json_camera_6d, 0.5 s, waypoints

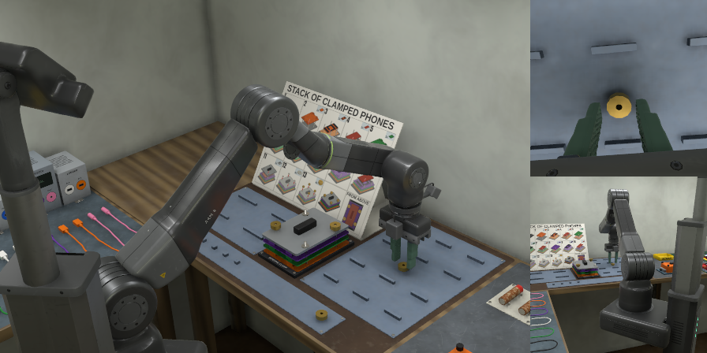R 313 187 1734, 6 88 48, 65 33 -69, 33. Camera 1038, -7 -88 -47
{"arm": {"position": [0.313, 0.187, 1.734], "rotation": [0.761, -0.350, 0.546, 0.645, 0.328, -0.690], "gripper": 0.033}}

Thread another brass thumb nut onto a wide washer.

{"arm": {"position": [0.314, 0.201, 1.742], "rotation": [0.762, -0.350, 0.545, 0.645, 0.328, -0.690], "gripper": 0.016}}
